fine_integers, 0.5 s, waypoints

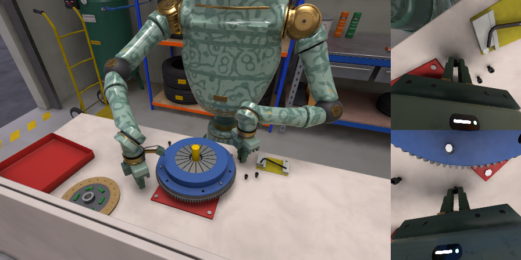R 515 -187 23, 0 -1 -100, 63 78 0, 12. L 271 132 23, 1 1 -100, 65 76 1, 12. Base. Camera 925 170 642, -75 -27 -60, -33 94 -1
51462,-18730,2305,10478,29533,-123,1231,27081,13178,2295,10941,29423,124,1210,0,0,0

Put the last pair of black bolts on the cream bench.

51401,-18721,2258,10480,29533,-131,2731,27112,13184,2258,10970,29501,86,2347,12,9,1
